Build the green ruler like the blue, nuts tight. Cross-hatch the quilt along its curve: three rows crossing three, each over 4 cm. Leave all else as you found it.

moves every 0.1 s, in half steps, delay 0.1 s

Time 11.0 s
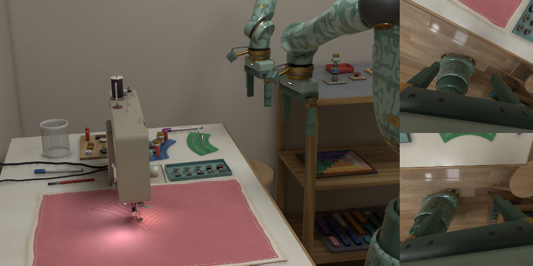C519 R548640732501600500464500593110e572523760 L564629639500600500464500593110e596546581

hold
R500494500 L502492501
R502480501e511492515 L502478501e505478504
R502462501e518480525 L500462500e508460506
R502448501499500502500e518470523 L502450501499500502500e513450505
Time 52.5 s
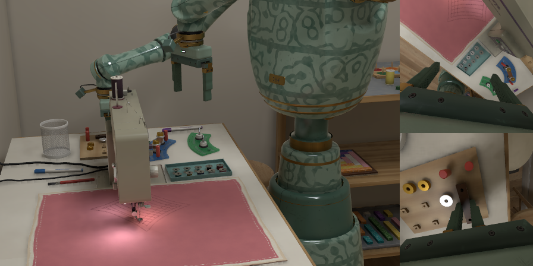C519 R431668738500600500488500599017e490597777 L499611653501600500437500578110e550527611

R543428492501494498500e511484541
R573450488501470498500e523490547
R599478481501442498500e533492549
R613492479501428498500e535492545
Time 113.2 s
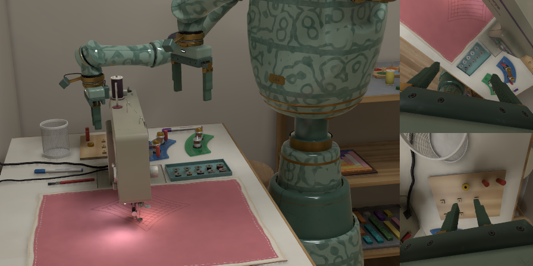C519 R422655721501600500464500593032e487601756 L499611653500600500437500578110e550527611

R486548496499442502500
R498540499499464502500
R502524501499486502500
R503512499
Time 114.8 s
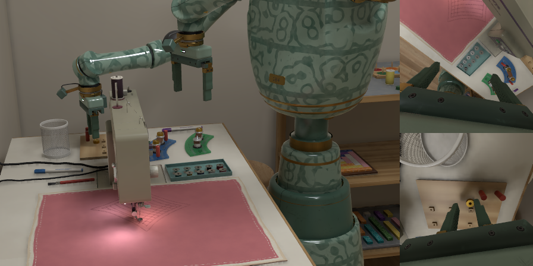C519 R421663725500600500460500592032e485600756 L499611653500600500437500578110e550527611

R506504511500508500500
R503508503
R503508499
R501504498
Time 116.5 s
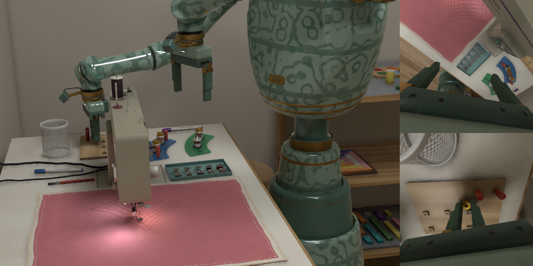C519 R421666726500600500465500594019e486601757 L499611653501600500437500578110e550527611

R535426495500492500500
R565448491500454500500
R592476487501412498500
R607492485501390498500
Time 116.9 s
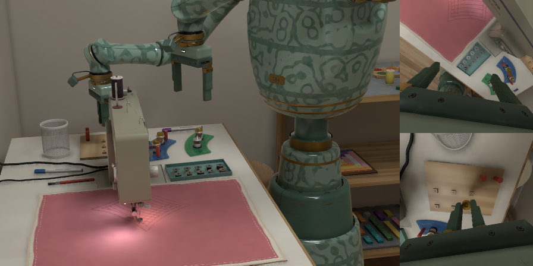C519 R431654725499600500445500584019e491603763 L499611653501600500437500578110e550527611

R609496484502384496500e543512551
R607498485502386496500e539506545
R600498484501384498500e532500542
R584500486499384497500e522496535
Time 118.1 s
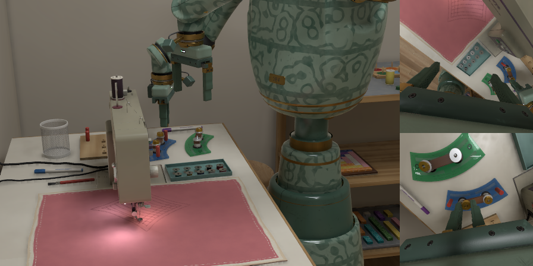C519 R477653718500600500496500400019e504602785 L499611653500600500437500578110e550527611

R548504494501386498500e496492509
R546502494501388498500e495492507
R549502493499388497500e493492506
R549502493499386497500e494494504
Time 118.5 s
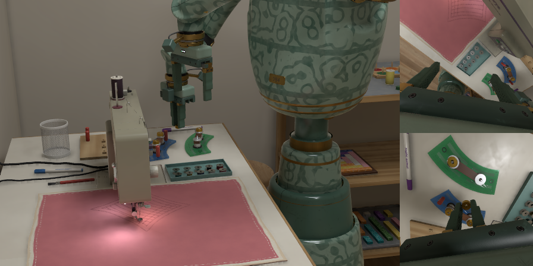C519 R488654716500600500571501430019e503601787 L499611653500600500437500578110e550527611

R549504493501386498500e493496501
R544508493500386500500e492496499
R539512495500394500500e494498499
R523514497499434497500
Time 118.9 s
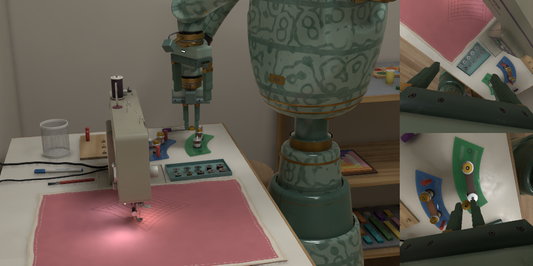C519 R497655715499600500600501506019e502600787 L499611653500600500437500578110e550527611

R509512499
R503508499
R500504500500500500500
R500502500
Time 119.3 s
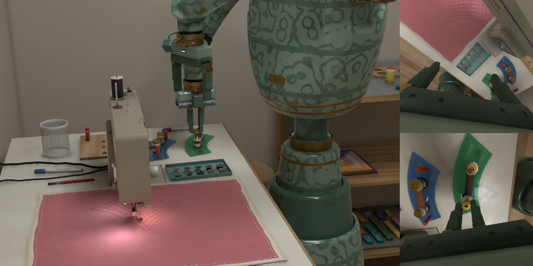C519 R500658714500600500597500526019e502600787 L499611653500600500437500578110e550527611

hold
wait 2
R504504502500500500490
R506510501
R506512501
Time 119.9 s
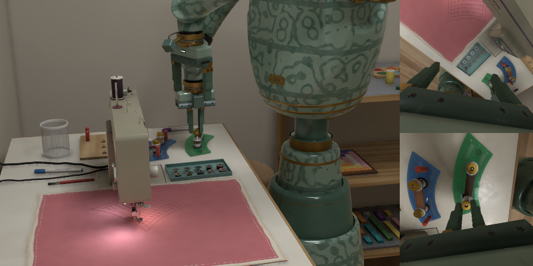C519 R500658715500600500597500526019e502600787 L499611653500600500437500578110e550527611

R502512501
R500514500
R500516500500508500500
R502510501499548502500e524512499
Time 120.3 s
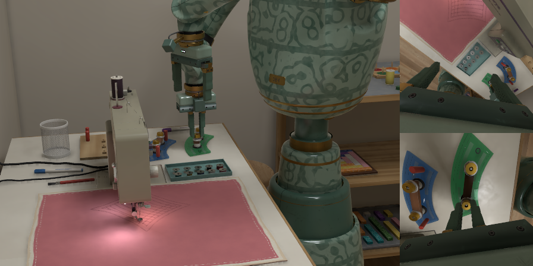C519 R500661715500600500597500526018e503601787 L499611653500600500437500578110e550527611

R501510503500590500500e540522498
R501510503500612500500e549526497
R501512503500616500500e553526494
R501512503502616501500e557526489
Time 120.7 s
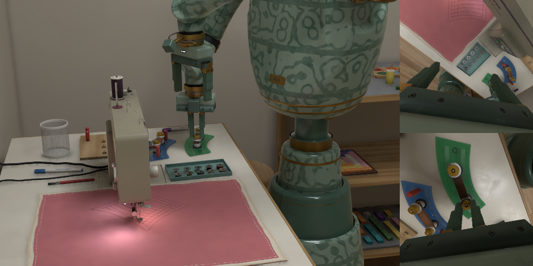C519 R500661714500600500596500472018e509604787 L499611653500600500437500578110e550527611

R501512503502618501500e563528485
R501512503501616503500e566528483
R501512503502616501500e571528476
R501512503500616500500e574526469
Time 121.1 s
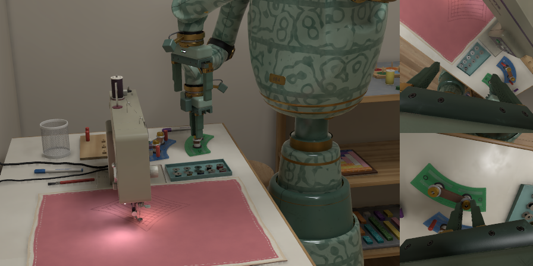C519 R500661715500600500542500409018e521610784 L499611653500600500437500578110e550527611

R501512503500616500500e579524462
R501512503502618501500e581522454
R499512502502618501500e582518446
R499512502500618500500
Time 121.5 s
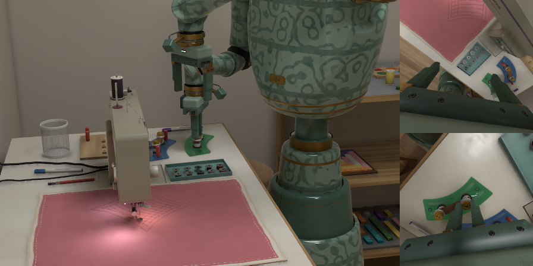C519 R500661715500600500460500408018e538615776 L499610653500600500437500578110e550527611

R499512502500618500500
R499512502500618500500
R499512502500618500500e548500449
R499512502503618499500e521500476
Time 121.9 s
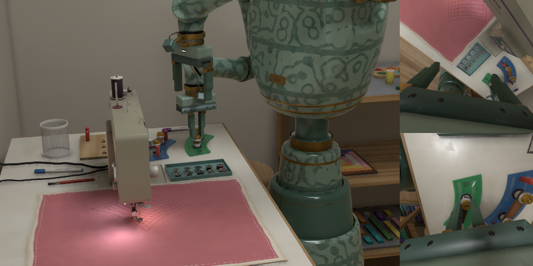C519 R500661715500600499405499469018e554617762 L499610653500600500437500578110e550527611

R499512502501616498500e501500498
R499512502500618500500e498500504
R499512502502618501500e498500506
R497512503502616501500e498500506
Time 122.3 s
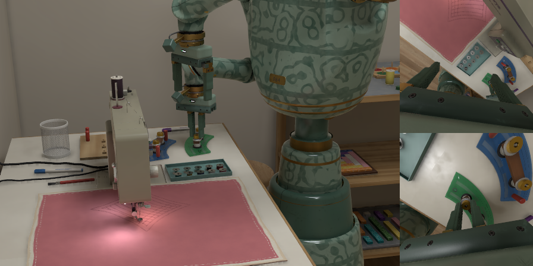C519 R500661715500600500414500551018e557617758 L499610653500600500437500578110e550527611

R497512503502618501500e493500510
R497512503502618501500e493500512
R497512503502616501500e495500511
R497512503502616501500e497500507
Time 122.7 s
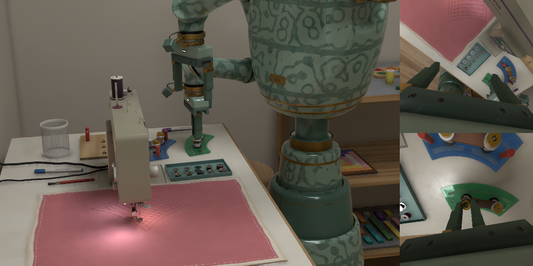C519 R500661715500600500482500598018e557617758 L499610653500600500437500578110e550527611

R496512505502610501500e498500506
R496512505502572501500e498500504
hold
hold
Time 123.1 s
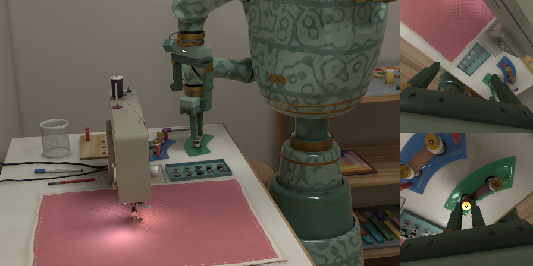C519 R500661715500600499551500586018e557616757 L499610653500600500437500578110e550527611

hold
R496512505502502501511
hold
hold
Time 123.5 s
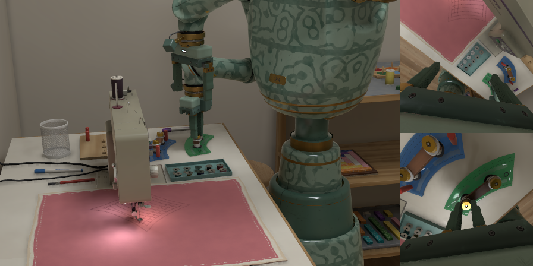C519 R500662715501600500553500585029e557617757 L499611653500600500437500578110e550527611

hold
R503496499499474502500
R501494498500428500500
R498494499500394500500e437500567
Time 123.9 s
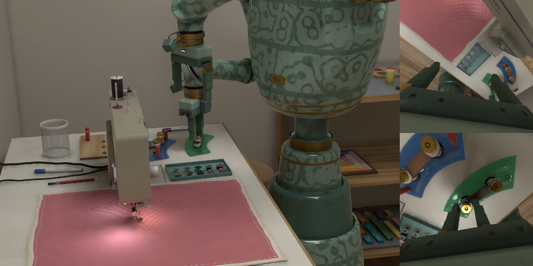C519 R499663715500600500547500588029e556617759 L499610653500600500437500578110e550527611

R497496501498384499500
R502498501499382497500
R502498501499382497500
R500500500501382498500
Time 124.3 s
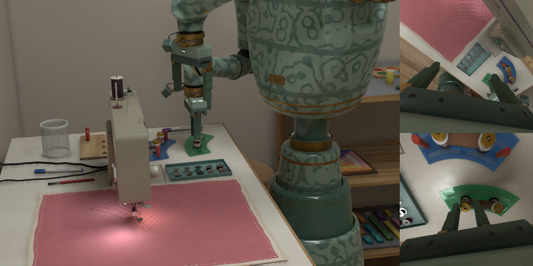C519 R499662715500600500468500595029e542616773 L499610653500600500437500578110e550527611

R500500500500384500500
R500500500499382497500
R500498500499382497500
R501498498499384497500
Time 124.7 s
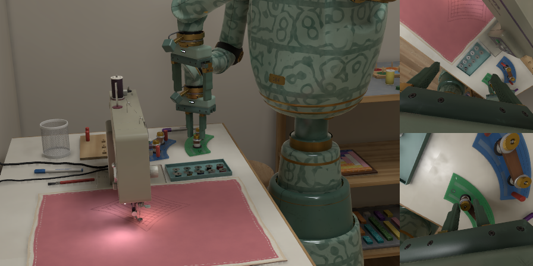C519 R499662715500600500407500536029e524611783 L499610653500600500437500578110e550527611

R503498499501382498500
R502500501500382500500e448476510
R500500500498382499500
R501498498499384497500
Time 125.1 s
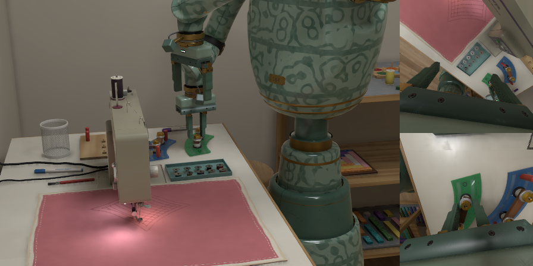C519 R500662715500600501412500452029e511605786 L499611653500600500437500578110e550527611

R501498498501384498500e461478501
R500500500501382498500
R502500501501382498500
R503498499499382497500
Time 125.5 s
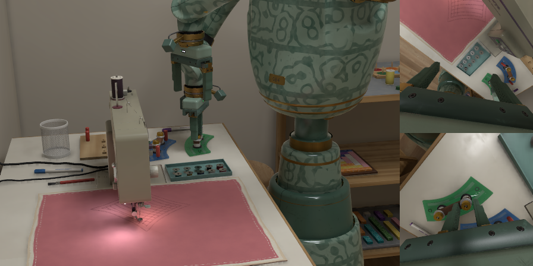C519 R500662715500600500480500402029e502600787 L499610653500600500437500578110e550527611

R501498498499382497500e475484498
R500500500500384500500
R502500501500382500500
R502498501501406498500
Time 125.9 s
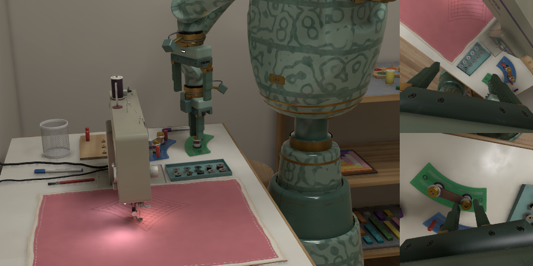C519 R500662714500600500561500421029e495596786 L499611653500600500437500578110e550527611

R500498500499454497500
hold
R500500500500500500500
hold
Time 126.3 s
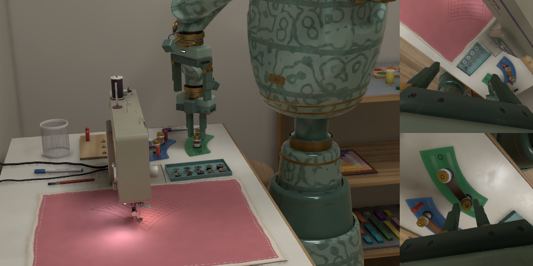C519 R500662715500600500588500453029e492594786 L499611653500600500437500578110e550527611

hold
R503500499500500500471
hold
hold
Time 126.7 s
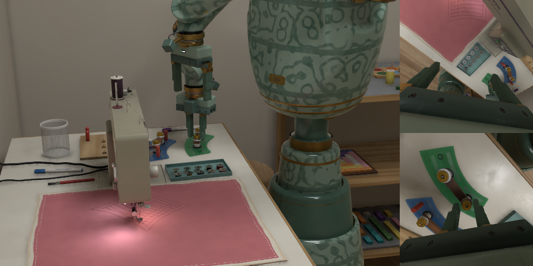C519 R500662714500600500588500453020e492594785 L499611653500600500437500578110e550527611

R500498500
R500500500500526500500
R500504500499572502500e520514504
R502506501499604502500
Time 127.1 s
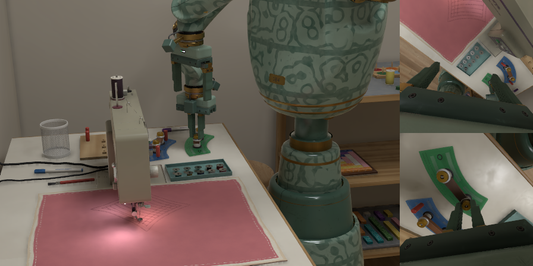C519 R500662714500600500585500447018e493594785 L499611653500600500437500578110e550527611

R502508501499616502500
R502508501499618502500e533522503
R502508501502618501500e540526502
R502508501502618501500e541526500
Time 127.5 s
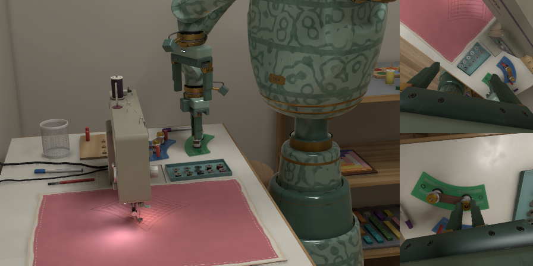C519 R500662714500600500521500402018e498598787 L499611653500600500437500578110e550527611

R502508501502618501500e542524498
R500508500502618501500e545526497
R500508500500618500500e548526494
R500508500500618500500e551528493
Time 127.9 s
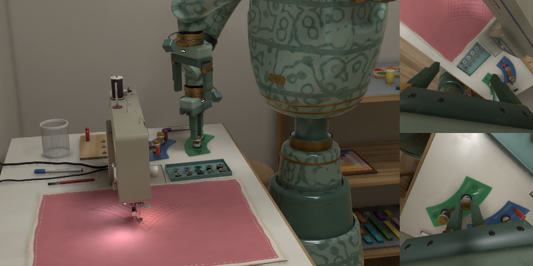C519 R500662715500600500440500420018e507603787 L499610653500600500437500578110e550527611

R500508500500618500500e557528489
R500508500502618501500e561528485
R500508500501620503500e567528481
R500508500499616502500e571528476
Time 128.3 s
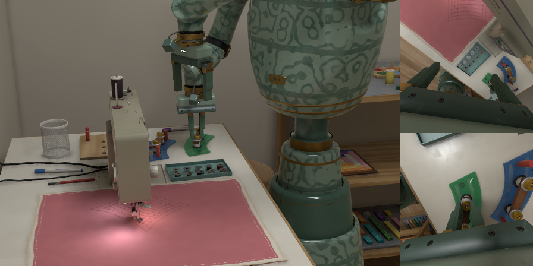C519 R500662715500600500400500494018e518608785 L499610653500600500437500578110e550527611

R500508500500618500500
R500508500500620500500
R500508500499618502500
R498508499501618503500
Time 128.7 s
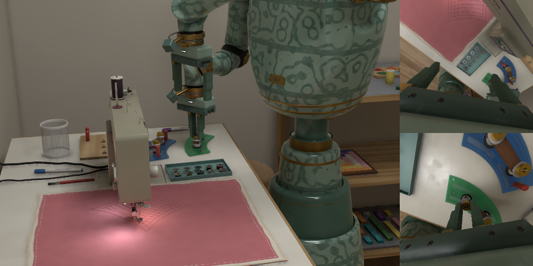C519 R500662715500600500430500571018e533614779 L499610653500600500437500578110e550527611

R498508499502618501500
R500508500502620501500
R500508500502618501500
R501510503502618501500e549498447
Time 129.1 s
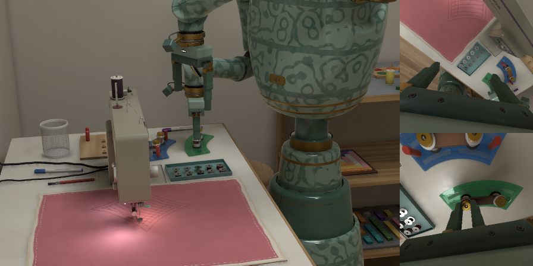C519 R500662715500600499508501600018e550617766 L499610653500600500437500578110e550527611

R501510503502618501500e517498481
R501510503501618498500e500500500
R499510502501618498500e497500503
R501510503502592501500e501500498
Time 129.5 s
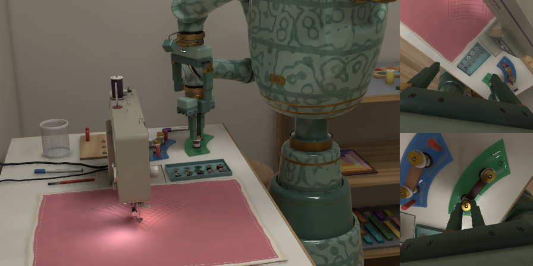C519 R499662714500600499581501559018e557617758 L499611653500600500437500578110e550527611

R501510503502548501500e503500499
Re499500502
hold
hold
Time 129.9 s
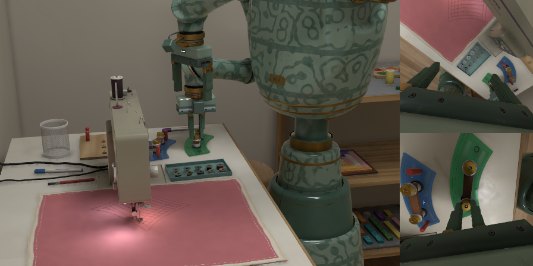C519 R499662714499600500598501521018e557617757 L499611653500600500437500578110e550527611

R501508503501500498511
hold
R499504502
hold
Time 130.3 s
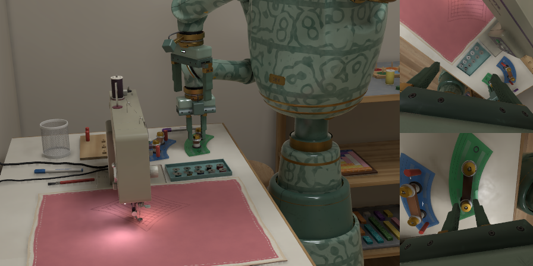C519 R499663715500600500598500520029e557617758 L499611653500600500437500578110e550527611

R502498501500474500500e497500507
R500494500500428500500e481500524
R500492500500396500500
R500494500498384499500e435498570
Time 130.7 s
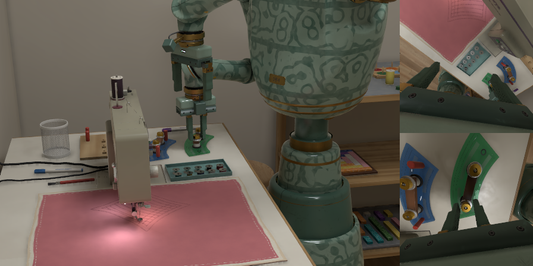C519 R500663715500600500590500543029e555617760 L499610653500600500437500578110e550527611

R500498500498384499500
R499500502501384498500
R500500500501384498500
R500500500499384497500
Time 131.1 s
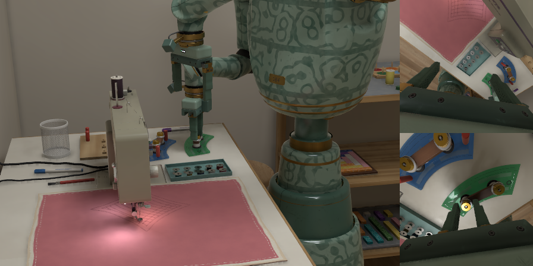C519 R499662715499600500527500596029e541616774 L499611653500600500437500578110e550527611

R502500501499384497500
R502500501499386497500
R500498500499386497500
R500498500499384497500
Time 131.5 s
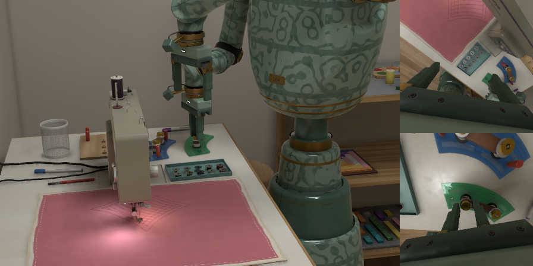C519 R500662715500600500444500583029e524611783 L499610653500600500437500578110e550527611

R500498500500384500500
R500500500500384500500
R501500498499384497500
R503500499499384497500
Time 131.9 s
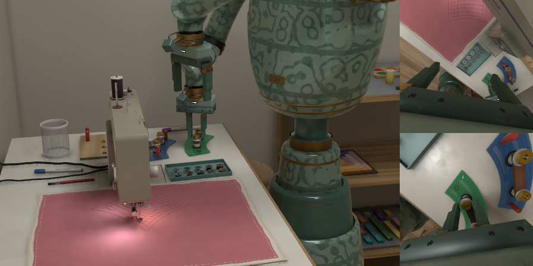C519 R500662715499600500401499513029e511605786 L499611653500600500437500578110e550527611

R502498501501384498500
R500498500501384498500e465480500
R500498500501384498500
R502500501501384498500
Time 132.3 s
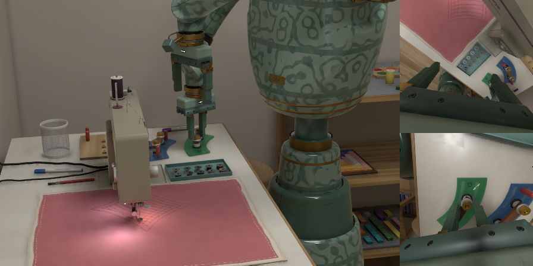C519 R500662715500600500426500433029e501600787 L499610653500600500437500578110e550527611

R502500501498384499500
R500500500498384499500
R501498498501384498500e478486495
R501498498501384498500
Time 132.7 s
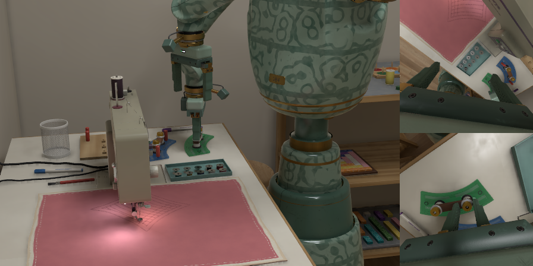C519 R500662715500600500502500400029e495595786 L499611653500600500437500578110e550527611

R503500499501384498500
R502500501501384498500
R499498502500408500500
R500498500498454499500
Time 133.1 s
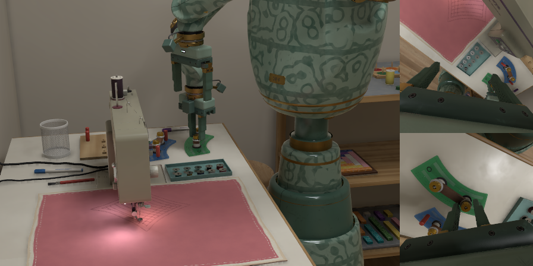C519 R500662715500600501577501436029e490592784 L499611653500600500437500578110e550527611

hold
hold
hold
hold
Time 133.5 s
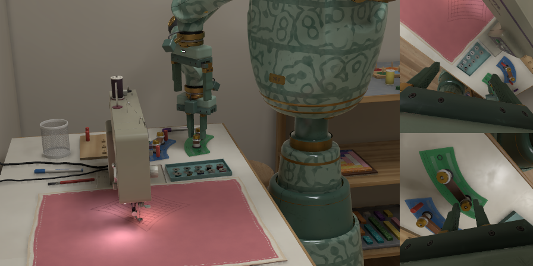C519 R500662715500600500588500453029e489591785 L499611653500600500437500578110e550527611

R500500500500500500471
hold
hold
hold
R500500500500508500500
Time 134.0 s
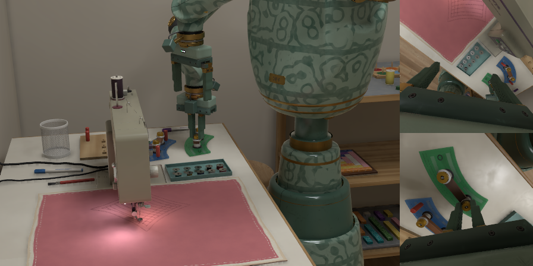C519 R500662715500600500588500453018e489591785 L499611653500600500437500578110e550527611

R500502500500548500500
R500506500500592500500e522518505
R500508500499612502500
R499508502499618502500
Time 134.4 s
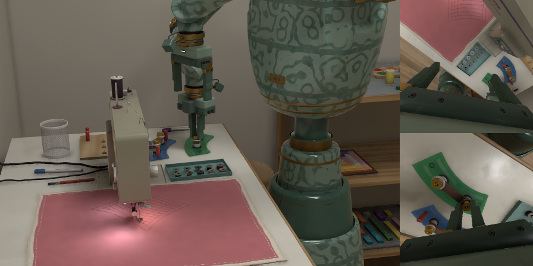C519 R500662714500600500568500427018e491593785 L499611653500600500437500578110e550527611

R499508502500616500500
R499508502502618501500e531522504
R499508502501618503500e536524502
R499508502501618503500e536524502
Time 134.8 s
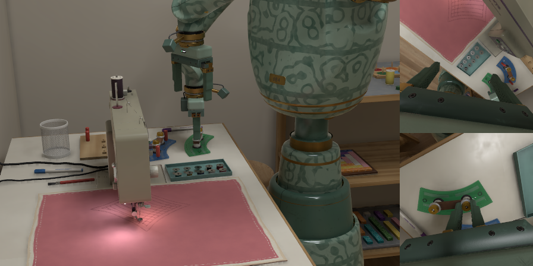C519 R500662714500600500489500401018e496596786 L499611653500600500437500578110e550527611

R498508504502616501500e536522502
R498508504500618500500e539522501
R498508504499618502500e541522500
R498508504502616501500e545524497
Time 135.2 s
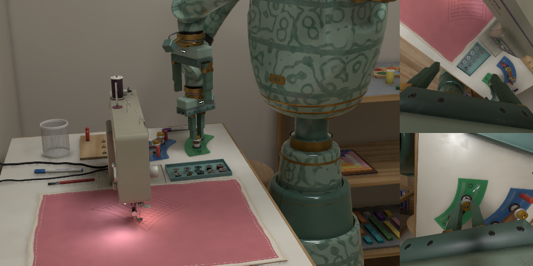C519 R500662714500600500417500444018e503601787 L499611652500600500437500578110e550527611

R500508504502616501500e550526495
R500508504502618501500e555528493
R501508503502618501500e559528490
R501508503502620501500e563528485
